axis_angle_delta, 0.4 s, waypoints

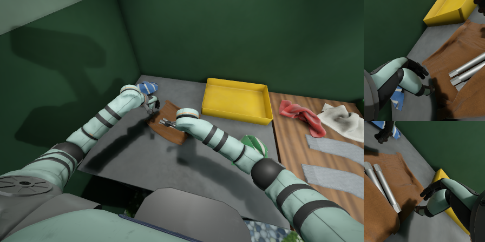R 489 91 850, 8 1 -100, 100 0 8, 26, tips 13 20 104, 18 58 105, 3 59 105. L 528 285 846, 0 0 -100, -98 19 0, 29, tips 13 -18 105, 18 -60 106, 3 -60 105. Base. Head 14 49. Camera 121 21 1382, 56 16 -81, 25 -97 -2

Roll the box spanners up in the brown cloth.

right position: -6.1 1.4 -1.7; rotation: -0.04 0.59 -0.81 7.6; gripper: 2.6; thumb: 0.0 0.0 0.0; index: 0.0 0.0 0.0; middle: 0.0 0.0 0.0
left position: -6.0 1.4 -1.4; rotation: -0.08 0.08 -0.99 4.2; gripper: 2.6; thumb: 0.0 -0.2 0.0; index: 0.0 0.1 0.0; middle: 0.0 0.1 0.0
base: 0.0 0.0 0.0
head: -0.1 0.0
